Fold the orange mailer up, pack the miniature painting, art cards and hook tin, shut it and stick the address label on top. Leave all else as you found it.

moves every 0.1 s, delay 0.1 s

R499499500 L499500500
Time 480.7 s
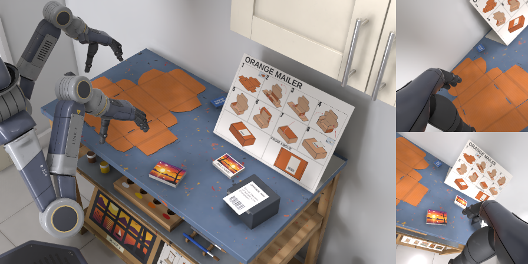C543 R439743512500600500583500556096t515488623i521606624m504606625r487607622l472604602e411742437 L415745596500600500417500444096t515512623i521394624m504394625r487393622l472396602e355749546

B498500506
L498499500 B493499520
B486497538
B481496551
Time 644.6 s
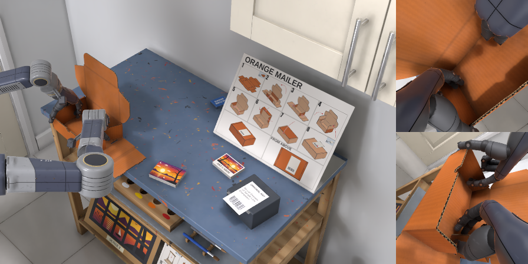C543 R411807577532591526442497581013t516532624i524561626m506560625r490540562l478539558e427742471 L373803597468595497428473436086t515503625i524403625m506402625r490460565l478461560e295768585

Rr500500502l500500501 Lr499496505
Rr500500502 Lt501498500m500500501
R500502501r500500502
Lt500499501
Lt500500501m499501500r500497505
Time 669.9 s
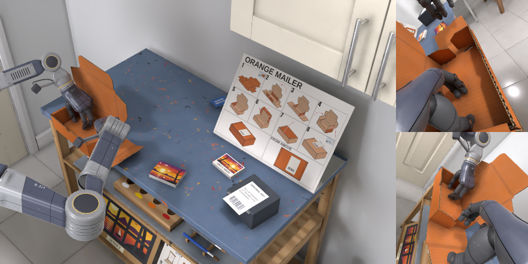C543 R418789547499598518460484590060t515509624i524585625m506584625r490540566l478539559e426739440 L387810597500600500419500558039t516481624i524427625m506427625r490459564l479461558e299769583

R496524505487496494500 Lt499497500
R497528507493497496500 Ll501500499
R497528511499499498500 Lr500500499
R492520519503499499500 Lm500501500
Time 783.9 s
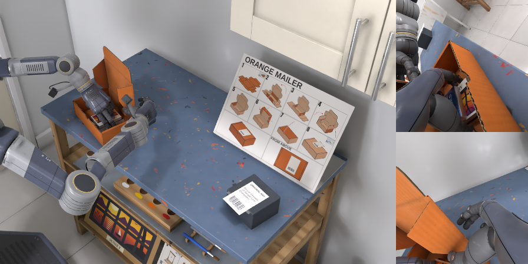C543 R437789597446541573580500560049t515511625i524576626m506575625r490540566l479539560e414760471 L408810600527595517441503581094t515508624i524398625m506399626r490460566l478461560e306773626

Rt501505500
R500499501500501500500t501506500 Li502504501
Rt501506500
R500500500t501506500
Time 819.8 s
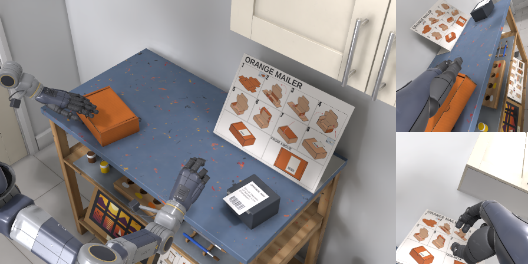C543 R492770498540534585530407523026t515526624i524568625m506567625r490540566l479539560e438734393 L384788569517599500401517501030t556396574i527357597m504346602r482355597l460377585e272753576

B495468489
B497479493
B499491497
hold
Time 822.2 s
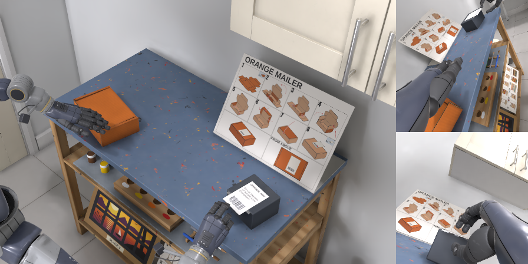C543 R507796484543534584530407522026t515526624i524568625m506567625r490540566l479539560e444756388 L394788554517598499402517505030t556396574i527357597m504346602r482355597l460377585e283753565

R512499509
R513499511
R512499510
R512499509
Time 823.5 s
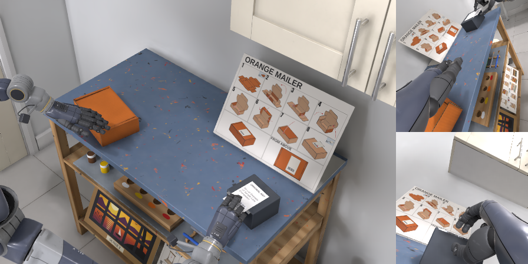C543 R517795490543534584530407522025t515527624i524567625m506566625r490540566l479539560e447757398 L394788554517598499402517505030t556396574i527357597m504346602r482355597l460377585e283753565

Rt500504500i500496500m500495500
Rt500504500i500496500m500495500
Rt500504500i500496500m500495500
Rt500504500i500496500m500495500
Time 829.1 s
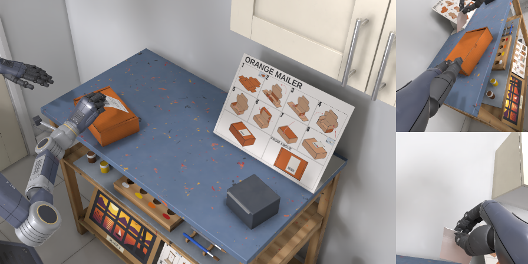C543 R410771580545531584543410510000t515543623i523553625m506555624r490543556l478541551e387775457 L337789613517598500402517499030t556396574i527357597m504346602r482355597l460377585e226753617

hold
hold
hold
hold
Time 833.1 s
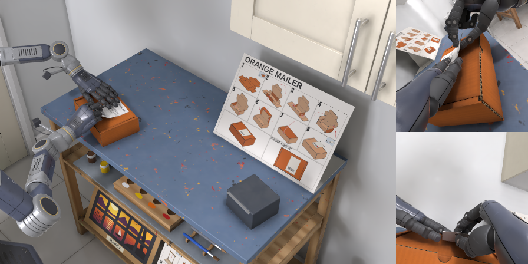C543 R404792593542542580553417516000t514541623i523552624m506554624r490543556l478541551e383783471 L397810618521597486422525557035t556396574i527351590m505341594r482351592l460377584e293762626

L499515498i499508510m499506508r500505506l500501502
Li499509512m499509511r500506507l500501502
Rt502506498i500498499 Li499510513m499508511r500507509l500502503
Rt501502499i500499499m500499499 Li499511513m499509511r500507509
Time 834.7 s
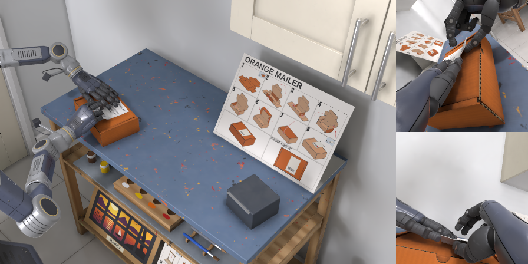C543 R404792592542542580553417516017t514529624i524562625m506562625r490542564l478540556e383783471 L398809617525596485423529557031t555396574i527356596m504345600r482355597l460377585e293764625

R491499494r500499501l501500501e499500495 Lt501500500
R487498493t504503499r500499501l501500501 Lm499517516r501511511
R485497491t504503499r500499501 Li498513512m499517516
R483497489t505503499l500499501 Li497513512m498517517
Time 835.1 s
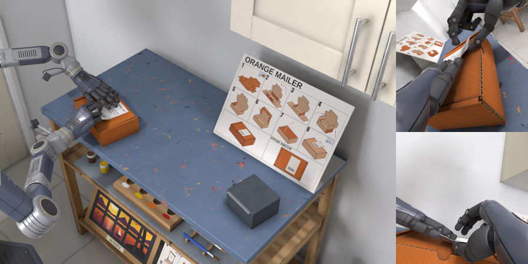C543 R402792591543542580553417515018t513529625i524562625m506562625r490541565l479540558e382784470 L398809617525596484423529557030t556396574i528356597m506345600r483355597l460377585e292764625

R483497490 Lm496517516
R487497493 Lr497510510
Rt503503499 Li494511511m494516515r496510509
Rt498500500 Li494511510m493516515r496509509
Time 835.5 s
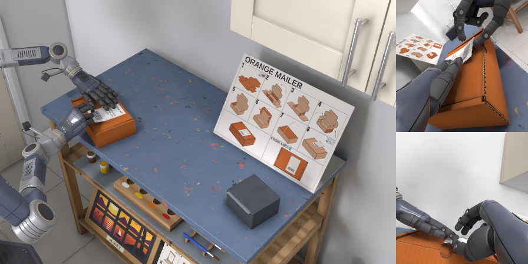C543 R396791587542542581553416516015t517532624i524562625m506562625r490540566l479539559e380785467 L397809616525595484425530559029t556396574i529358598m508346602r485356599l460377585e292764625

Lr496509508
Li495510510m493516514r496508508
Li495510510
R503502501 Li495510510m493516514r496508508
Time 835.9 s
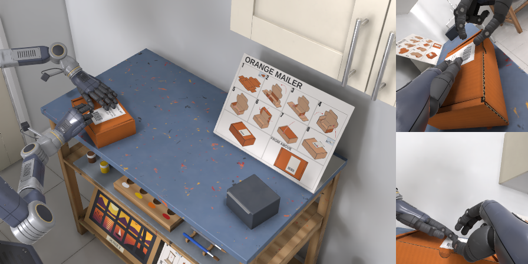C543 R396791587542542580553417516015t516532624i524562625m506562625r490540566l479539559e380785467 L397809616525596484425530559029t556396574i527357598m506346602r483356598l460377585e293764625

R504503502 Li495510510m493517515
R504503503 Lr496508508
Lm493517515
Li495509509
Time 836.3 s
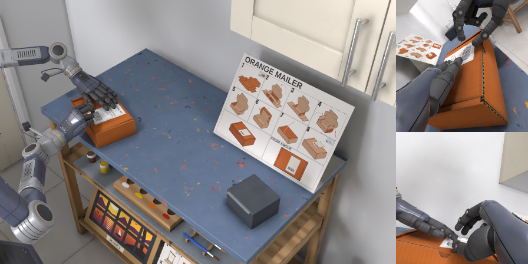C543 R397791588542542580553417516015t516532624i524562625m506562625r490540566l479539559e380785467 L397809616525596484425529559030t556396574i527357597m505346601r483356598l460377585e293764625

Lm493518516
Lm493518516r496508507
R501498495 L499515505i496509508
R501492484e504493483 L497506503505497512500m493518516
R506486473e507487472 L496497502505498511500i497509508r497507507
R514483465e507482463 L495491501504499510500r499506506
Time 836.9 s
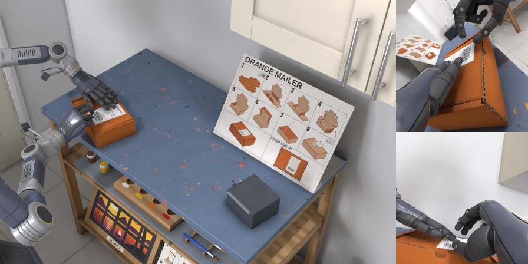C543 R397790584542542580553417516015t516532624i524562625m506562625r490540566l479539559e381784464 L396808615523596485425527560028t556396574i525359599m503348603r481358600l460377585e293763626

R520483463e507476460 L495488499501499506500i500506505m496514512
R523483463e506473461 L498489495498499500500i501504503m498513511r501499499
R522486468e503475467 L501494492495500495500i503494495m500509507r502494494
R518489475e501479475 L504503490493500492500i503492493m500504502r502493493
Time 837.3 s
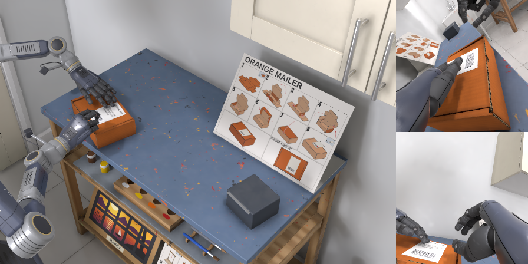C543 R406782569542542580553417516015t516532624i524562625m506562625r490540566l479539559e384774447 L396803615520597485424525560017t556396574i523367606m498361615r480363605l460377585e292760627

R512493484 L506507488i503493493m505489491r502495495
R505497493 L508505483502500501500i502495495m506486489
L506506484504500505500i501497497m505487490e510491502
L503511492m502491491r500499499
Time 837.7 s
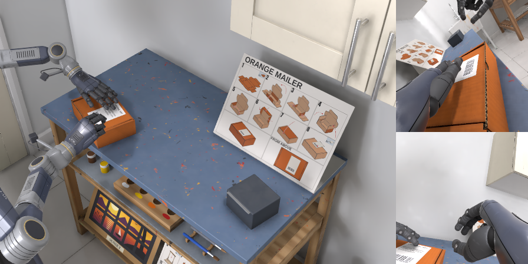C543 R411779561542542580553417516015t516532624i524562625m506562625r490540566l479539559e384767439 L399805609526595480426533559024t556396574i527358598m502355611r482356598l460377585e292764625

L500515498
L498517500m501498498
L498509500m501500500
L499496499m500501501r500502503
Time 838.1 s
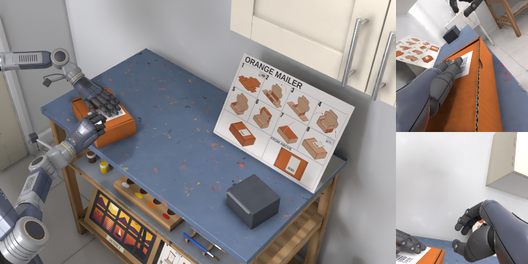C543 R411779561542542580553417516015t516532624i524562625m506562625r490540566l479539559e384768439 L400810607524595481425531559031t556396574i527355595m504344599r482353595l460377585e294765624

L496486497i500502503m500502502r500503504
L490481493501500501500i500501501m500502502
L481485488500500499500m500499498r500501500e480499506
L472495483498500497500r500500499e470508503
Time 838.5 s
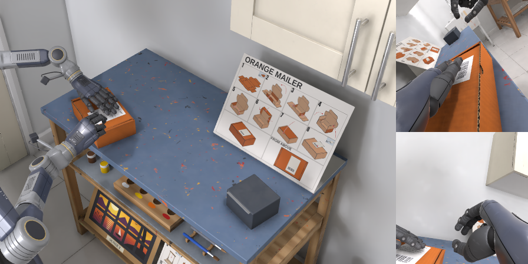C543 R412779561542542580553417516015t516532624i524562625m506562625r490540566l479539559e384768439 L398805605524595482425530559029t556396574i527357597m504348604r482355598l460377585e291764625

L473505483m500497496
L482512488498500499500
L492516494
L497518497
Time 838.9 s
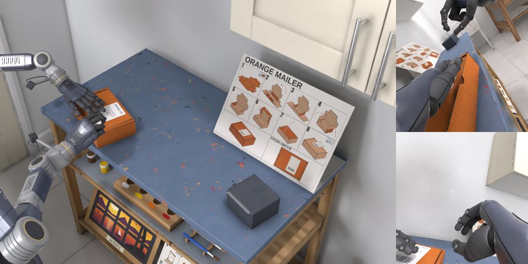C543 R411779561542542580553417516015t516532624i524562625m506562625r490540566l479539559e384768439 L388806599527594479426534558028t556396574i527357597m504349605r482356597l460377585e280769625

L499517499
L498518499
L499517499m500504504
L499514500502501503500m500504505r500501502l501503503
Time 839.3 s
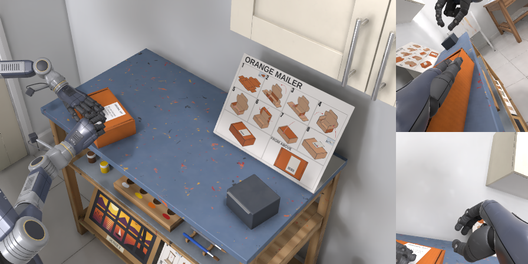C543 R411779561542542580553417516015t516532624i524562625m506562625r490540566l479539559e384768439 L387812598529593478426537557032t556396574i527355594m504344599r482353594l460376585e278773622

Lm501505505l501503503
Lm501506505r500502504l500502502
Li500503504m501506506r501505506l500501501
Lm501506505r501506507l500502502
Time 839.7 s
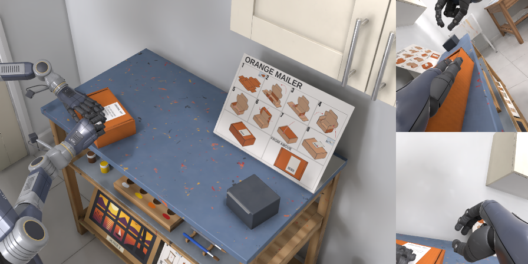C543 R411779561542542580553417516015t516532624i524562625m506562625r490540566l479539559e384768439 L388813598532592477428539557033t556396574i527354593m504343597r482351593l460376583e278775621

Li500504506m501505504r501507508l500503503
R499499499 Li500506507m501506506
R498498499 Li500505507m500507507r501507509
R498498499 Lm500507508r501508509
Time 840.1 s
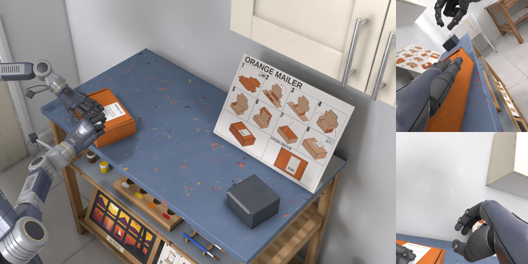C543 R411779561542542580553417516015t516532624i524562625m506562625r490540566l479539559e384768439 L388813598532592477427539557033t556396574i527353593m505343596r482352593l460376583e278775621

L498510499i500506507m500507509r501508510
Lm500507509r501508509l500503503
R500500500 Li500506507m500508509r501510511l500503503
R501499498t499493500i500507500m500507500 L498507499i500507508m501508509l500503504
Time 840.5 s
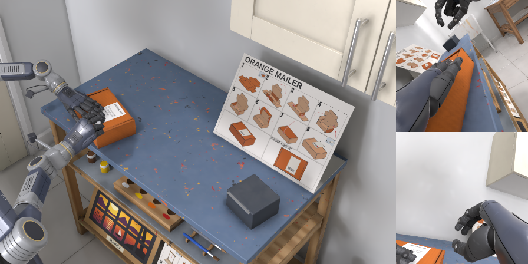C543 R411779561542542580553417516015t516532624i524562625m506562625r490540566l479539559e384768439 L388813598532592477428539557032t556396574i527354594m504344597r482352594l460376584e278775621

R502498494t499485500i500515500m500515500 L498498500i500508508m501508509r501510511e505487509
R504496489t500484500i500516500m500516500 L498487500m501508510l501503504e505482512
R506493483 L498477500i500506506m500508510r501508508l501500501e504480513
R506492480t500495500 L493470503i500501501m500506507r501507506l500498498e499481513
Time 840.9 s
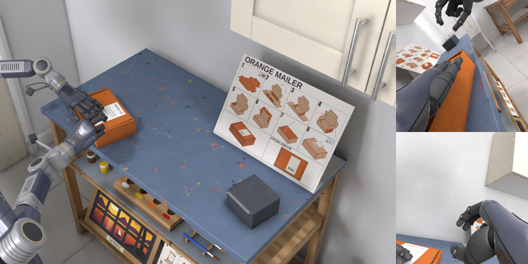C543 R412778558542542580553417516040t515519624i524575625m506575625r490540566l479539559e383766436 L388810598529593478427537557026t556396574i527360600m505350604r482358601l460379588e278772623

R506491477 L479469511i500496497m500496496r500497496e484485511
R507490476 L466472518i500495495m500493493r499493492l500500499e472490507
R508490476 L459476522i500496496m500493493r499492492l500501500e466493503
R508492477 L458479523l499498497e465495501
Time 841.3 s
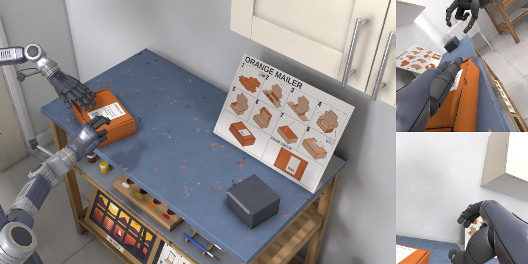C543 R415774548542542580553417516050t515514624i524579625m506579625r490540566l479539559e380758427 L379797603527594479426534558027t556396574i527358599m505350605r483360602l461379588e271766627

R507493480 L458480524l499497496e466495499
R506493483 L460481522e470495497
R505494486 L467484518e477494497
R503497490 L477489512e485496498
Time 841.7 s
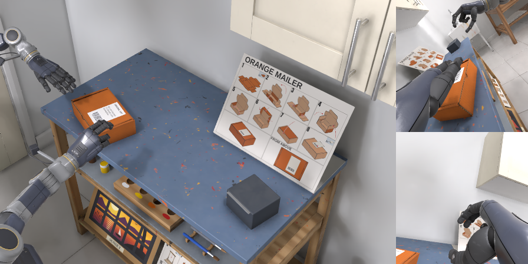C543 R419771540542542580553417516050t515514624i524579625m506579625r490540566l479539559e376751420 L361789613527594480426534558029t556396574i527357597m505347602r482355598l460380589e256764627

R502499495 L489494506e493497500
hold
hold
L499500499
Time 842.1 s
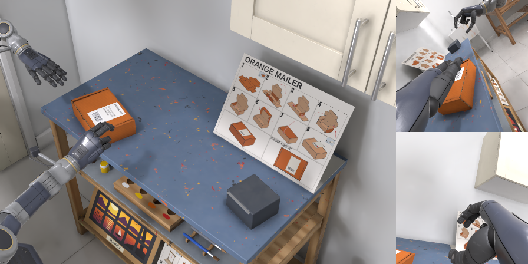C543 R420770537542542580553417516050t515514624i524579625m506579625r490540566l479539559e374748418 L355786617527594479426534558029t556396574i527357597m505347602r482355598l460380588e252762626

hold
R498499499
hold
hold
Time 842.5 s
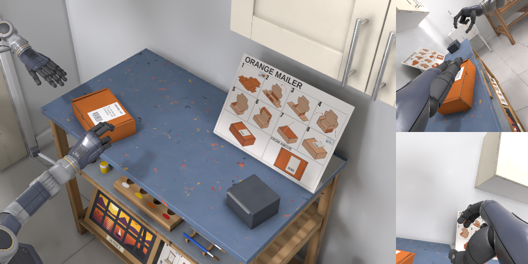C543 R420770537542542580553417516050t515514624i524579625m506579625r490540566l479539559e374748418 L355786617527594479426534558029t556396574i527357597m505347602r482355598l460380588e251762626

hold
hold
hold
hold
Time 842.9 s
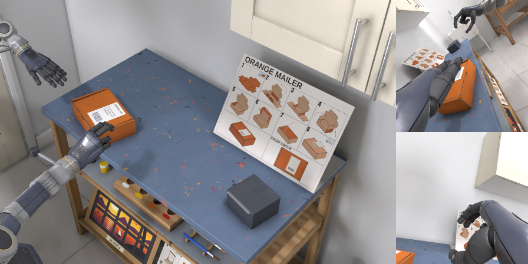C543 R420770537542542580553417516050t515514624i524579625m506579625r490540566l479539559e374748418 L355786617527594479426534558029t556396574i527357597m505347602r482355598l460380588e252762626

hold
hold
hold
hold
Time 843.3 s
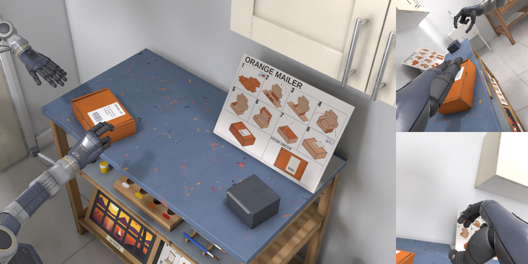C543 R420770537542542580553417516050t515514624i524579625m506579625r490540566l479539559e374748418 L355786617527594479426534558029t556396574i527357597m505347602r482355598l460380588e252762626

done
